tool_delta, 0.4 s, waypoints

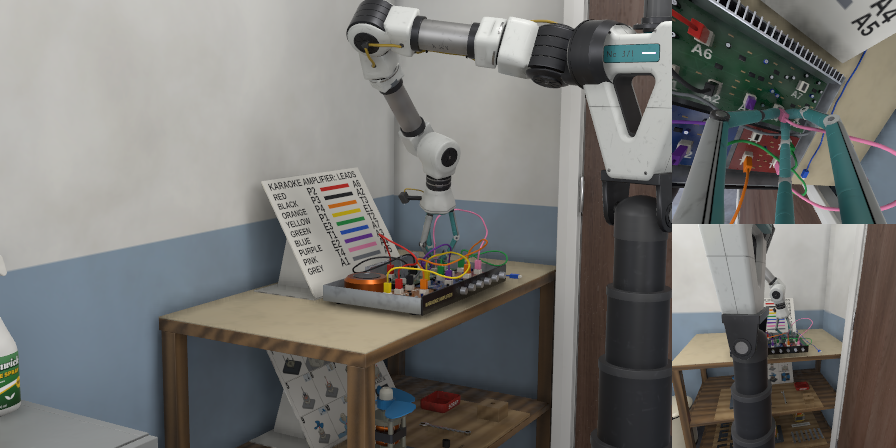R 244 450 2411, 1 95 32, 60 -26 75, 2, tips 0 -13 196, 5 3 200, -2 4 200. Base. Camera 1345, 0 15 99, 100 0 0

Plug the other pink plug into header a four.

R500498505496498501546t500524491i462477476m536476477 B500500500
